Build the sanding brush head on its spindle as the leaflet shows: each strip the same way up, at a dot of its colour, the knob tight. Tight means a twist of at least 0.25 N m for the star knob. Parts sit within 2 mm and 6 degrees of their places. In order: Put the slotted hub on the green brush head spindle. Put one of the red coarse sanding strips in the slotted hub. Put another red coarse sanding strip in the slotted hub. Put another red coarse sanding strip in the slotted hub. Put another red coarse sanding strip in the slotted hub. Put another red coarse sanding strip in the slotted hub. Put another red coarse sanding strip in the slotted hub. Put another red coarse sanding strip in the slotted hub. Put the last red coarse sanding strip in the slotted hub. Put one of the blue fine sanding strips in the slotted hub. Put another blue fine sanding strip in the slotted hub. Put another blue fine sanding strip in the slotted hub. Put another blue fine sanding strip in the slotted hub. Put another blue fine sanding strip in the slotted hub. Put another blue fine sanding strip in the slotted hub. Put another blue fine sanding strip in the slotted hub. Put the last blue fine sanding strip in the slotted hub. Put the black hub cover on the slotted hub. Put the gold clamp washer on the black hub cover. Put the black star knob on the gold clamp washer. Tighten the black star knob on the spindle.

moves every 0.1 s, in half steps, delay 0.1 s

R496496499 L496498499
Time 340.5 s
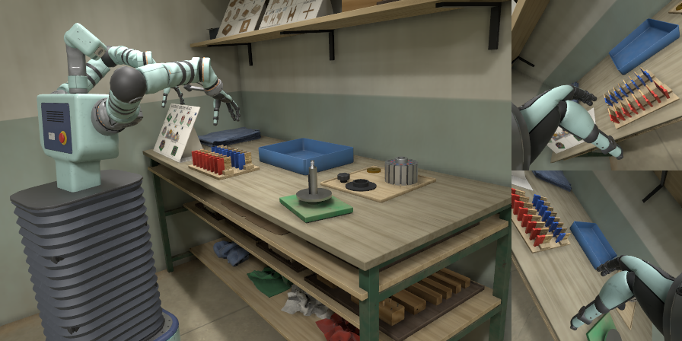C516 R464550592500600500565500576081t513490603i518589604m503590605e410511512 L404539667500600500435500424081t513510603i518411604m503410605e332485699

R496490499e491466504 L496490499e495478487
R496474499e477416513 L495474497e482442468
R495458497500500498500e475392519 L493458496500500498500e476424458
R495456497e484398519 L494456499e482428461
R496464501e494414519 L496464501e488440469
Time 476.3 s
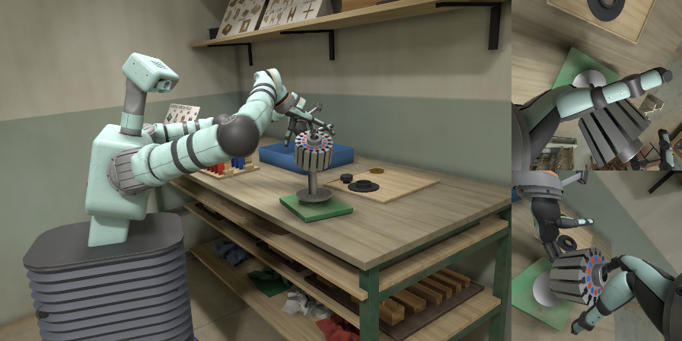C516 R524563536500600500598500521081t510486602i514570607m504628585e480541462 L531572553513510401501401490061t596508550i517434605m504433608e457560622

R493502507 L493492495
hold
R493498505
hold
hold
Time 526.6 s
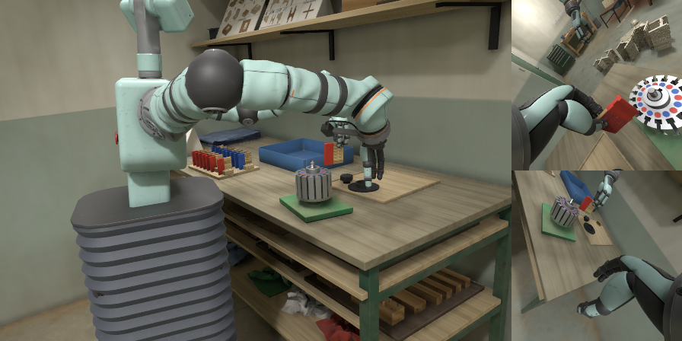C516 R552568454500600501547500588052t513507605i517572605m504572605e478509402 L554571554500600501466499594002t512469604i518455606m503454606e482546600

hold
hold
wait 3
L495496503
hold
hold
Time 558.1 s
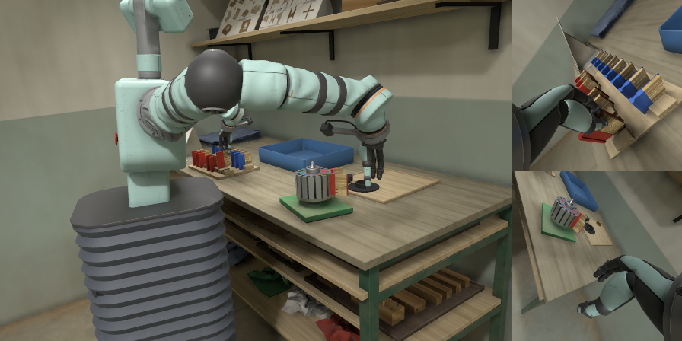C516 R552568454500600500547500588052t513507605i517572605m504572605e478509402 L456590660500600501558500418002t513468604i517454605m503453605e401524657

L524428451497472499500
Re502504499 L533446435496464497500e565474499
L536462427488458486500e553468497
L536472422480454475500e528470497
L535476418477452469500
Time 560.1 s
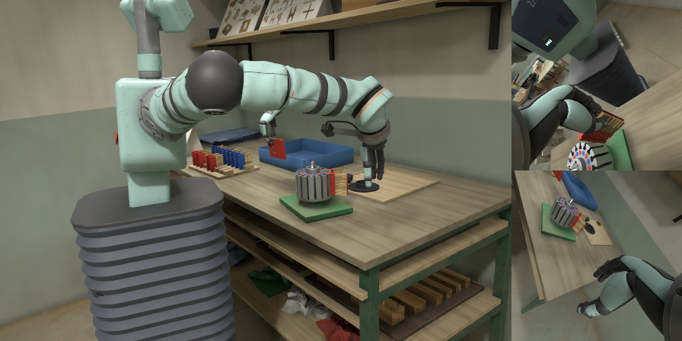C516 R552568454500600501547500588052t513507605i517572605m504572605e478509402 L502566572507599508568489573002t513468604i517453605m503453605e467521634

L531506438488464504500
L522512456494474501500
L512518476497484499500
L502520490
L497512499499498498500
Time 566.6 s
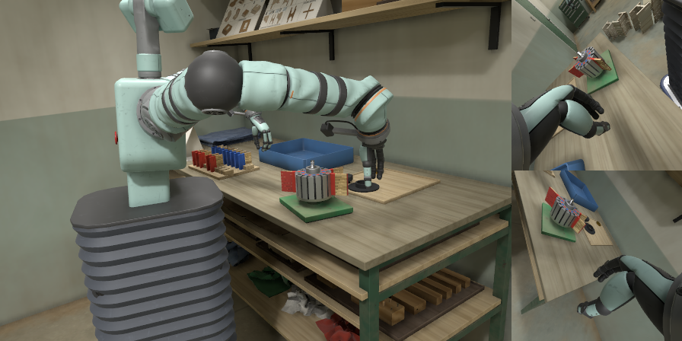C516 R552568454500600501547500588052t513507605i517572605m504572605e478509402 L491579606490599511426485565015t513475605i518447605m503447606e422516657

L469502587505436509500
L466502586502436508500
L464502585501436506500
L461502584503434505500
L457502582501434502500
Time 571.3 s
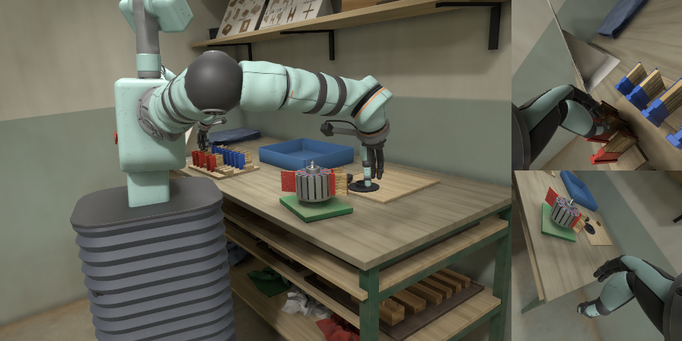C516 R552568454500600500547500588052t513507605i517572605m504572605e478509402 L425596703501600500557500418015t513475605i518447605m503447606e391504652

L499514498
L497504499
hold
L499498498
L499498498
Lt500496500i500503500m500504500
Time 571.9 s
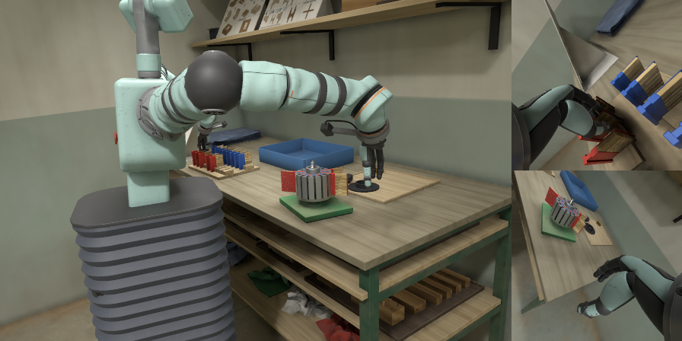C516 R551568454500600501547500588052t513507605i517572605m504572605e478509402 L425600703500600500558500418015t513475605i518447605m503447606e393506653

Lt500494500i500505500m500506500
Li500505500m500506500
Lt500495500i500506500m500506500
Lt500495500i500506500m500506500
Lt500499500i500506500m500501499
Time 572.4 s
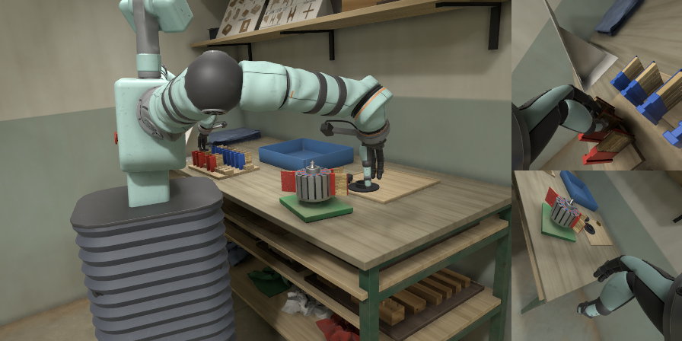C516 R552568454500600500547500588052t513507605i517572605m504572605e478509402 L425600703500600500558500418005t513470605i518452606m503453606e393506653

Lt500494498i500503499m501503498
Lt501489496i499505497m501504497
Lt501483494i499507496m501505498
Li499508496
L497494499i500509496m500506497
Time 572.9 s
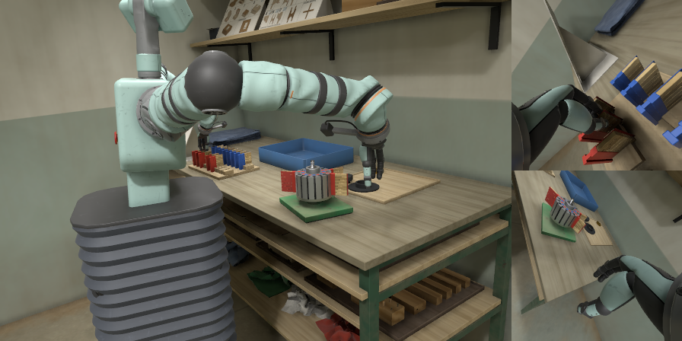C516 R552568454500600500547500588052t513507605i517572605m504572605e478509402 L425600703500600500558500418002t513469605i517454605m504454606e393506653

L499486498
L499472498
L499448498
L500428496
L507416483500504500500
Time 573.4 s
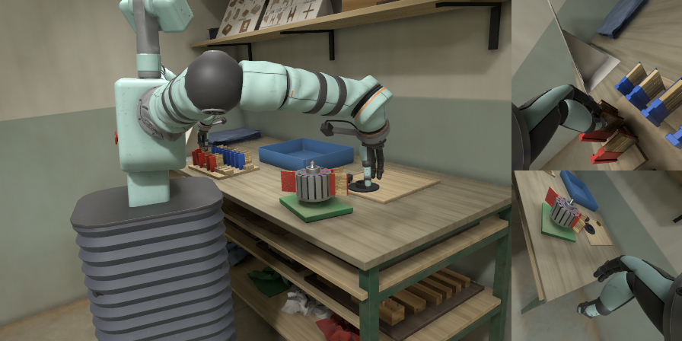C516 R552568454500600500547500588052t513507605i517572605m504572605e478509402 L426594703501600500558500418002t513468605i518454605m504454606e391502651

L519414467500510500500
L531428447500516500500e471478479
L543448432500520500500e479490486
L554468426497522499500
L563482423492524498500
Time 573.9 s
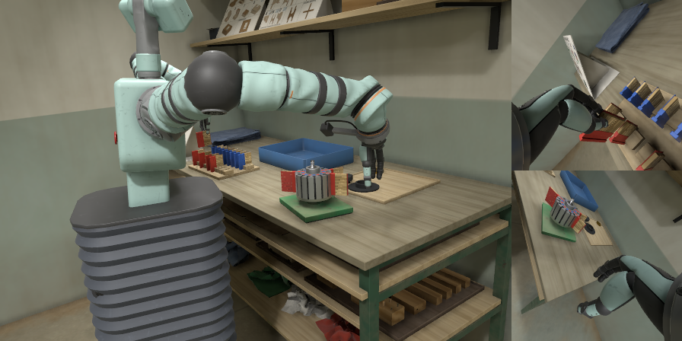C516 R551568454500600500547500588052t513507605i517572605m504572605e478510402 L433574692501600501548500412002t513468605i518454605m503454606e383495645

L567486421489526497500
L567486421489526497500
L567486421489526497500
L570486422489526497500
L571484424489526497500t502485494m500506498
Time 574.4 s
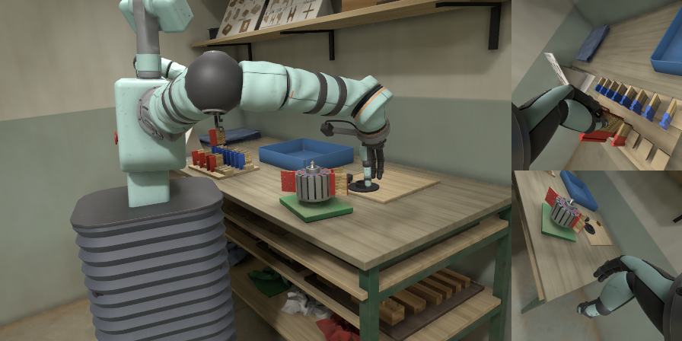C516 R552568454500600500547500588052t513507605i517572605m504572605e478509402 L453569669502600492523492403002t513468605i518454605m503454606e388498649

L571484424487526498500
L571484421488526499500
L570486422490526498500
L568486423490526498500
L565484422491526500500e576520511
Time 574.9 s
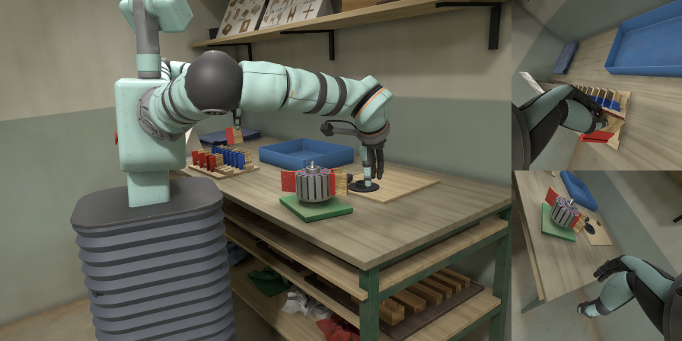C516 R552568454500600500547500588052t513507605i517572605m504572605e478509402 L472566649500599483500483401002t513468605i518454605m503454606e401504654

L565484418493526499500
L562484417494526501500
L560486416496526500500
L558488413497526499500
L554488410499526498500
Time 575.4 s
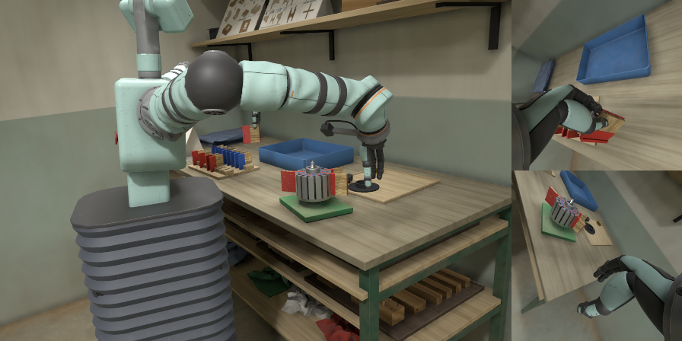C516 R552568454500600500547500588052t513507605i517572605m504572605e478509402 L492562624494597478474477406002t513468605i518454605m503454606e430510654

L551486409502526499500
L547488409502526499500
L545490406503526496500e587508456
L542490405504526495500e583506451
L540490404506526494500e581506443
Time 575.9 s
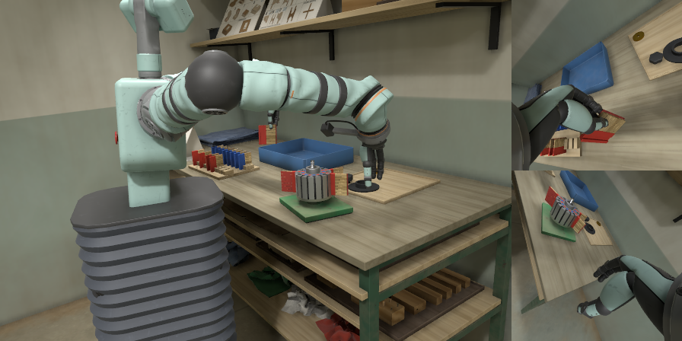C516 R552568454500600500547500588052t513507605i517572605m504572605e478509402 L505560601489598482453479414002t513468605i518454605m503454606e450511646

L539490402507526492500
L537490403507526492500
L535490404507526492500e563504428
L537490403507526492500e558512426
L537490403504526491500e553518422
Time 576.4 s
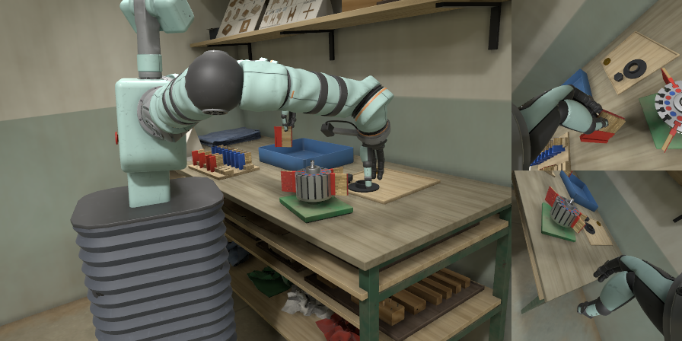C516 R552568454500600501547500588052t513507605i517572605m504572605e478509402 L517558574491599492432488428002t513468605i518454605m503454606e471510627

L535490404504526491500e545520424
L536490406504526491500e541526419
L541490406504526491500
L540492409502526492500
L540494413501526493500
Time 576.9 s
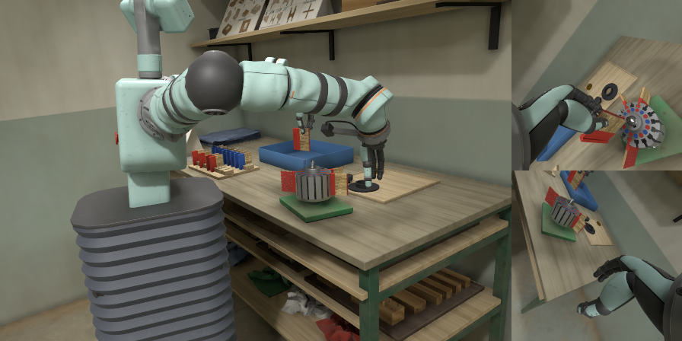C516 R552568454500600500547500588052t513507605i517572605m504572605e478509402 L529556547497600500416497446002t513468605i518454605m503454606e484515605

L542510421500524496500
L541532433498520496500
L528554455498514496500
L514564479498508496500
L507552496499504498500
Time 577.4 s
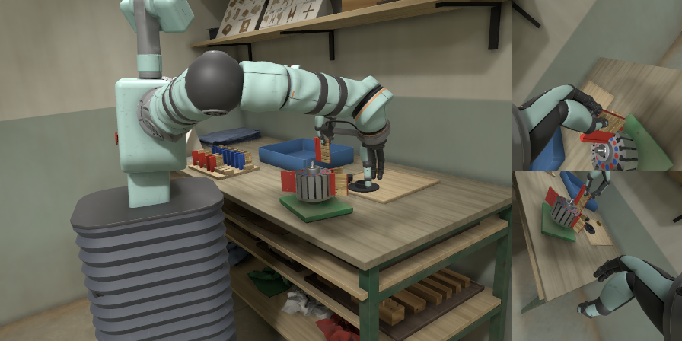C516 R552568454500600501547500588052t513507605i517572605m504572605e478509402 L540563526499600501407500464002t513468605i518454605m503454606e488525586

L501530502
L497512504m501507497
hold
hold
hold
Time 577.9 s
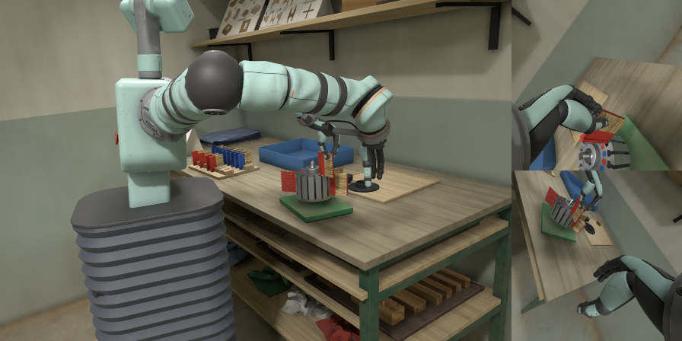C516 R552568454500600501547500588052t513507605i517572605m504572605e478509402 L541571525500600501406500466002t514468605i518454605m504454606e487531586

hold
hold
L496496505
hold
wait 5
L495496503500502500500
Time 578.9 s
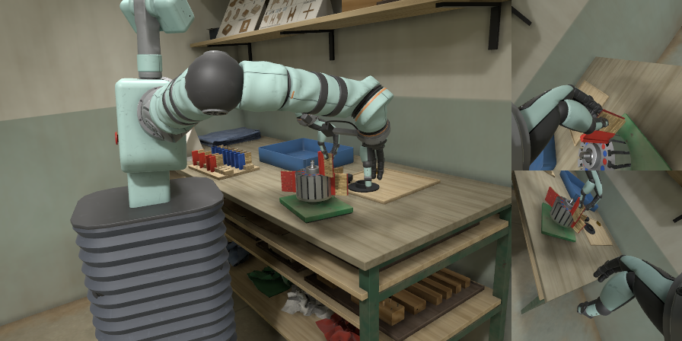C516 R552568454500600501547500588052t513507605i517572605m504572605e478509402 L541571525500600501406500466002t514468605i518454605m504454606e487531586

L494496501503504501500
L494498501504508500500
L491498500505510502500
L491498500504508503500e499508498
L494496501503504501500e498508496
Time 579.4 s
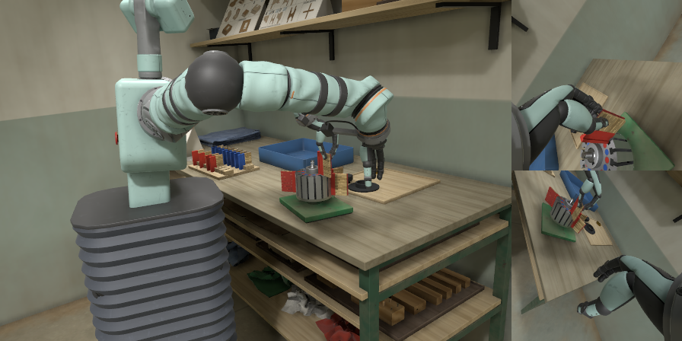C516 R552568454500600501547500588052t513507605i517572605m504572605e478509402 L540571525499600504404500472002t514468605i518454605m504454606e487531586

hold
hold
L496498502
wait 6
L498498501
L498502501
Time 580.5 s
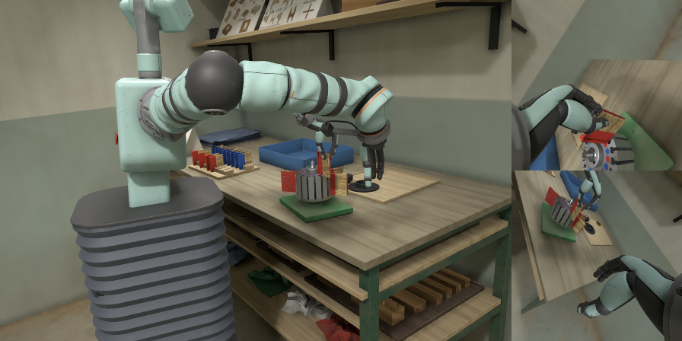C516 R552568454500600501547500588052t513507605i517572605m504572605e478509402 L539571526499600505404500473002t514468605i518454605m504454606e487532586

L496506502
L496508502
L496508502
L496508502
L496508502
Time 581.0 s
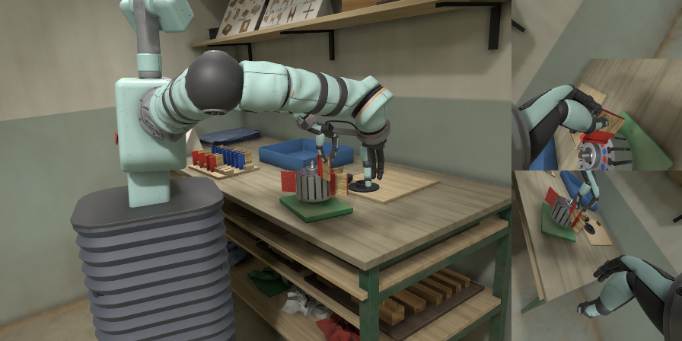C516 R552568454500600501547500588052t513507605i517572605m504572605e478509402 L539574525499600505404500473002t514468605i518454605m504454606e487533586

hold
hold
hold
L496506502
L496516502
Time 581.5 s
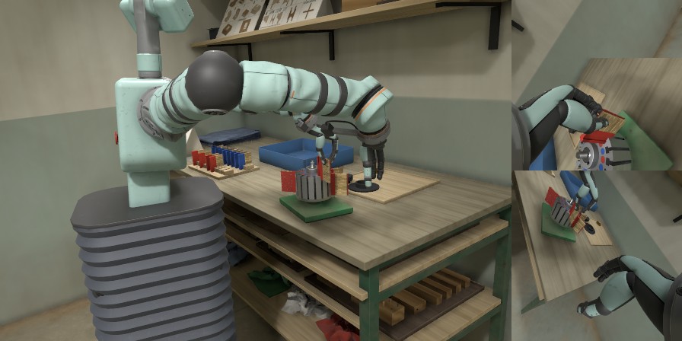C516 R552568454500600501547500588052t513507605i517572605m504572605e478509402 L539576526499600505404500473002t514468605i518454605m504454606e487535586

L498528501
L498538501500500500500
L496544502
L496542502
L496532502
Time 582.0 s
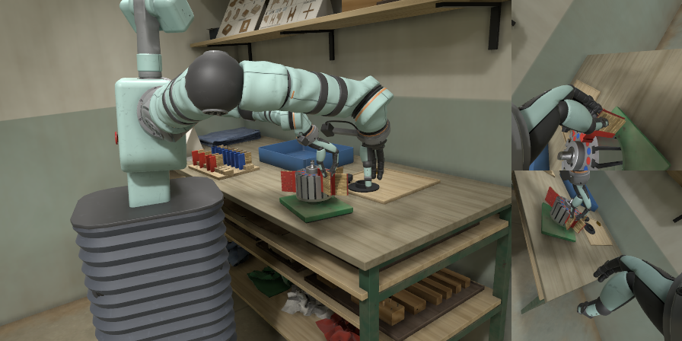C516 R552568454500600501547500588052t513507605i517572605m504572605e478509402 L539586526499600505404500473002t514468605i518454605m504454606e486540586

L496520502
L498508501
hold
hold
hold
L494494501t501492498i499504499m500504498
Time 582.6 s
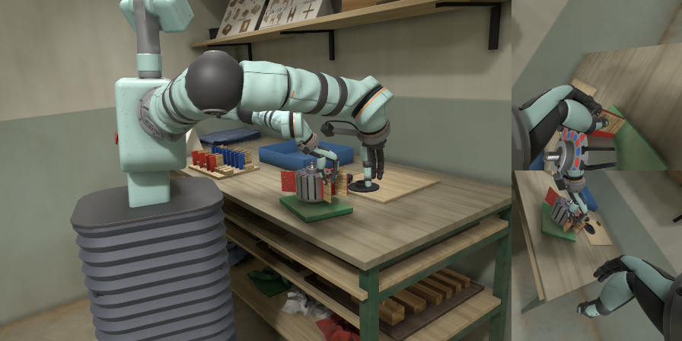C516 R552568454500600501547500588052t513507605i517572605m504572605e478509402 L539591526499600505404500473002t514468605i518454605m504454606e485543585

L493490499t501500500i500501500m500501500
L496484502t500501500i500499500m500499500
L499474503t500501500i500498500m500498500
L499452503t500501499i500497499m500498499
L495430507500502500500t500502500i500497500m500497500
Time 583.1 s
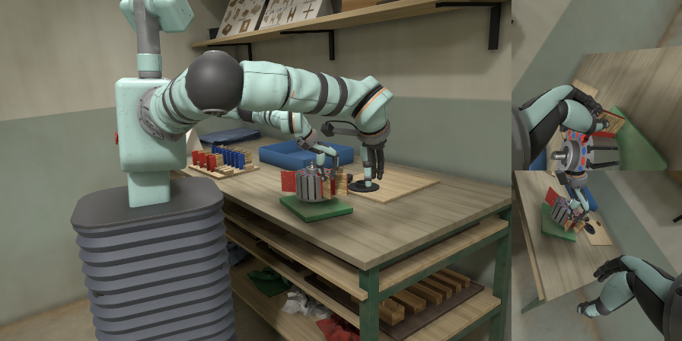C516 R552568454500600501547500588052t513507605i517572605m504572605e478509402 L539586526499600505404500473006t514471605i518452606m504452606e485541586

L482424526500506500500t500505500i500494500m500493500
L468430546499510503500t499504500i500496500m500494499
L457456568497514511500m500496499
L451482583497518520500m500499499
L448496589497520524500
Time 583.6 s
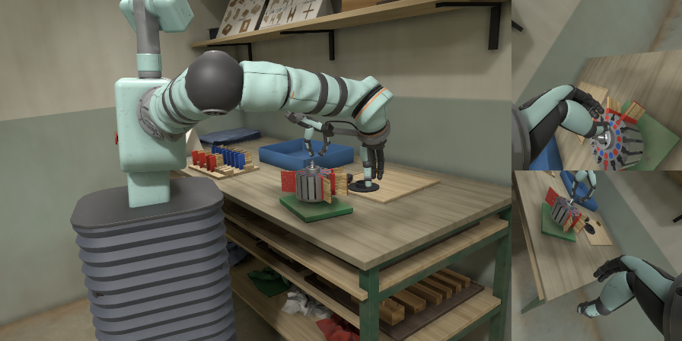C516 R552568454500600501547499588052t513507605i517572605m504572605e478509402 L532571537494600503402495482016t513475605i518447605m504446605e485534599

L444500591498522526500
L444502591498522522500
L443504589500520516500
L441508590500520509500e436524584
L440512591499522498500
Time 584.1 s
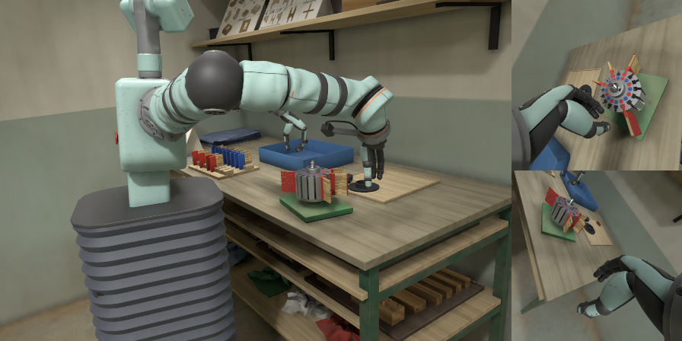C516 R552568454500600501547499588052t513507605i517572605m504572605e478509402 L517571562478597505402478502016t513475605i518447605m504446605e473535625

L440516591499522489500
L440518591498520483500
L440518591496520480500e363542575
L439518589494520480500
L446516581496518484500
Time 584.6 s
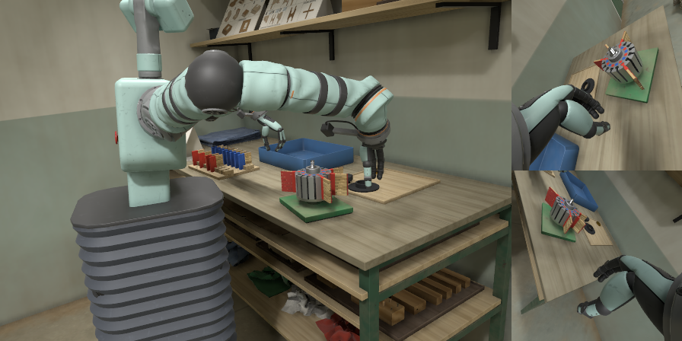C516 R552568454500600501547499588052t513507605i517572605m504572605e478509402 L501576586493600504403493522016t513475605i518447605m504446605e443545648

L454510567499516489500
L468506546500512496500
L483504527499508498500
L493500513
hold
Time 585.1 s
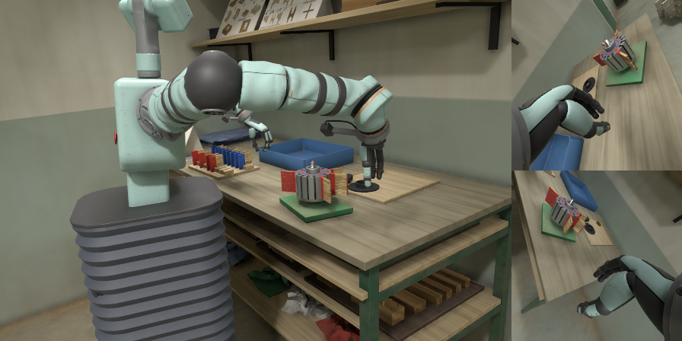C516 R552568454500600501547500588052t513507605i517572605m504572605e478509402 L492579600501600503406500534016t513475605i518447605m504446605e415543656

L498498501
hold
hold
hold
L497498499
hold
L497498499
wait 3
R497494499 L497498499
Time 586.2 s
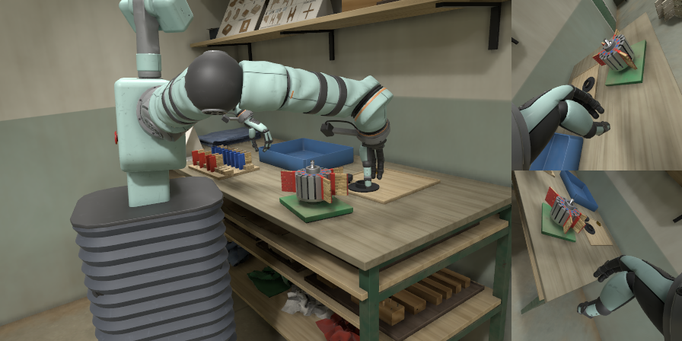C516 R552568454500600501547500588052t513507605i517572605m504572605e478509402 L492579600501600503406500534016t513475605i518447605m504446605e415543656

R497486499e500496500 Le501504497
R498480501e499492498 L498500501e499502494
R496476502e501492497 Le495498491
R496472500e501490497 Le494496489
R497468499e501486497 Le494494489
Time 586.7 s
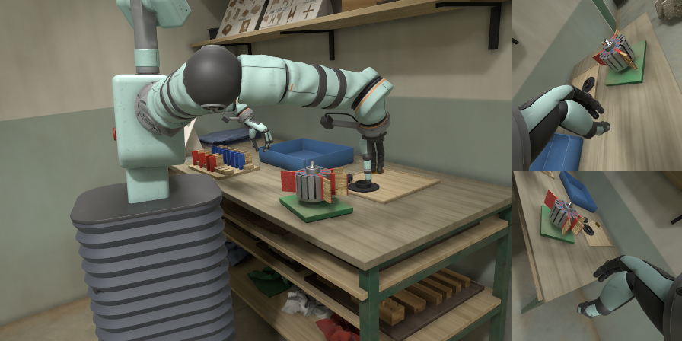C516 R552564454500600501547500588052t513507605i517572605m504572605e478507402 L492579600501600503406500534016t513475605i518447605m504446605e414543655

R497466499e501484497 Le493494488
R498462501e499482498 Le491492487
R498458501e499480498 Le491490487
R498458501e499480498 Le491490487
R498458501e499478498 Le492488486
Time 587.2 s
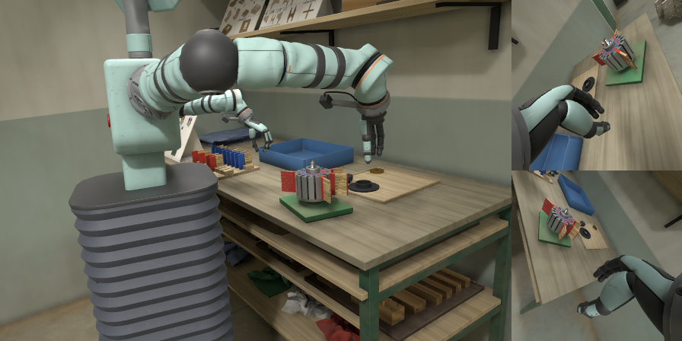C516 R551554454500600501547500588052t513507605i517572605m504572605e477502401 L492579600501600503406500534016t513475605i518447605m504446605e411540652

R498456501e499478498 Le492486486
R497458499e500478500 Le492486486
R498460501e500478500 L497498499e492486486
R498464501e500478500 Le492484486
R498466501e500476500 L498498501e492484486
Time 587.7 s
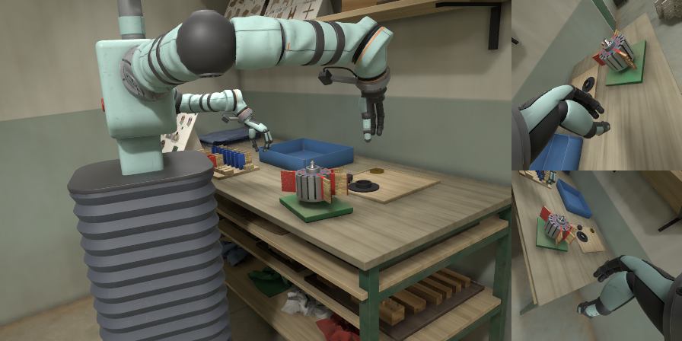C516 R552542454500600501547499588052t513507605i517572605m504572605e477494401 L492579600501600503406500534016t513475605i518447605m504446605e408535648

R498472501e500480500 Le492484486
R497476499e500486500 Le494488489
R498480501e500492500 L497496499e496490493
R496486502 Le498496496
hold
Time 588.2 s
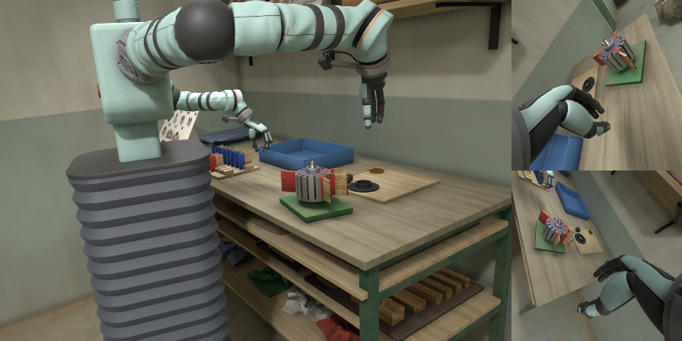C516 R552536454500600501547500588052t513507605i517572605m504572605e477491401 L492579600501600503406500534016t513475605i518447605m504446605e407532645

hold
hold
R498494501
hold
hold
L495498507
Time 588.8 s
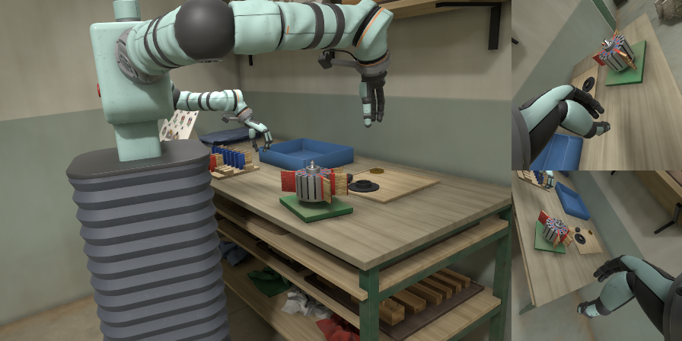C516 R552536454500600501547500588052t513507605i517572605m504572605e477490401 L492579600501600503406500534016t513475605i518447605m504446605e407532645

L489498517500504500500
L477500533500508500500
L465504553500512500500
L453506570498516501500
L447508583498520501500
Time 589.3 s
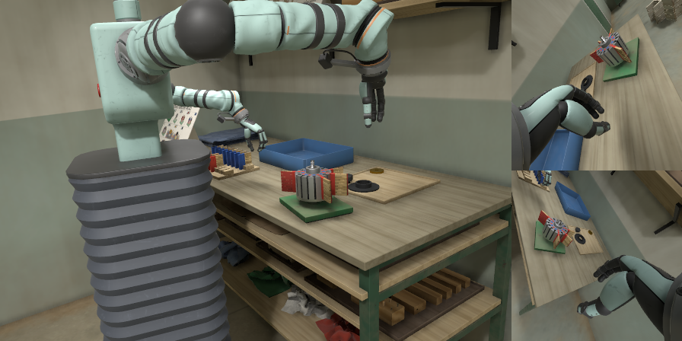C516 R552536454500600501547500588052t513507605i517572605m504572605e477490401 L486580609501600503409500540016t513475605i518447605m504446605e401526648

L443510589500522500500
L444508591500520500500e458440511
L444508591500520500500e461460503
L445508588500522500500
L442508587500522500500
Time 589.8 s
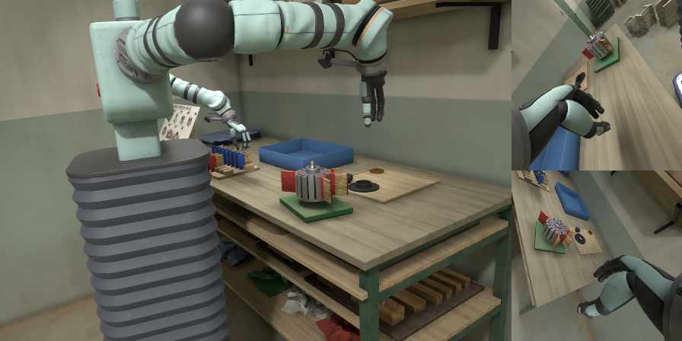C516 R552536454500600501547500588052t513507605i517572605m504572605e477490401 L471584633501600502418500557016t513475605i518447605m504446605e388509653

L442508587500522500500
L442510587501522502500
L444510586501522502500
L446508585501522502500
L447508583499522503500
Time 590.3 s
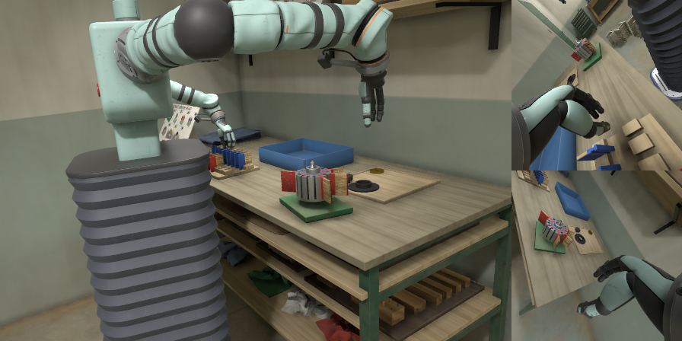C516 R551536454500600501547500588052t513507605i517572605m504572605e477490401 L453587661501600501433500574016t513475605i518447605m504446605e382510651

L453510573499518503500
L463512558501514502500
L476516536501510502500
L490520515501506502500
L496516502
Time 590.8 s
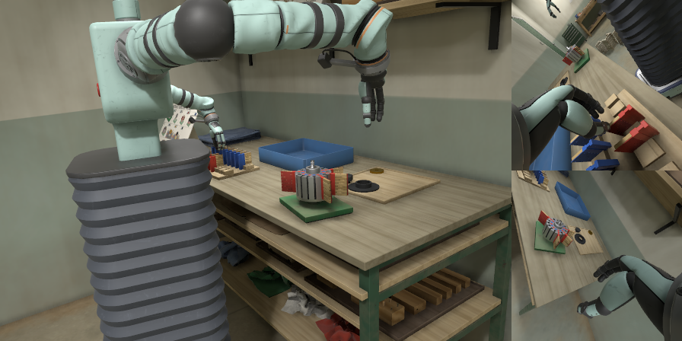C516 R552536454500600500547500588052t513507605i517572605m504572605e477490401 L445591674501600499442501581016t513475605i518447605m504446605e385516650

hold
hold
hold
hold
hold
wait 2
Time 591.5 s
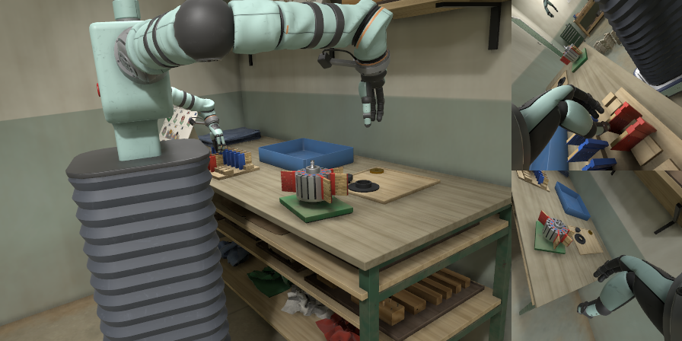C516 R552536454500600500547500588052t513507605i517572605m504572605e477490401 L445593674500600500442500582016t513475605i518447605m504446605e387517650

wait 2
L498502501
L498510501
L499520498
L499528498
L499522498
L499514498
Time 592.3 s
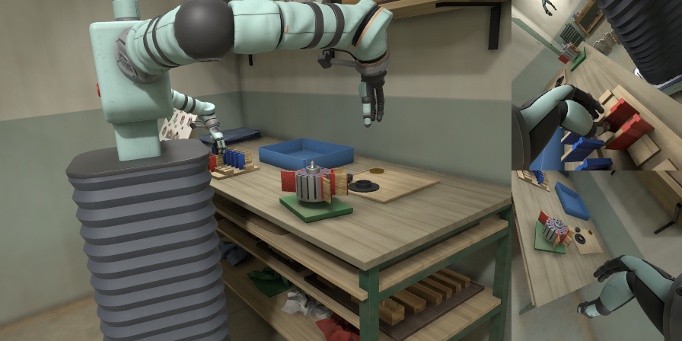C516 R552536454500600500547500588052t513507605i517572605m504572605e477490401 L445598674500600500442500582016t513475605i518447605m504446605e389522649

hold
hold
hold
hold
Lt500497500i499502500m500502500
Lt500494500i499504500m500504500
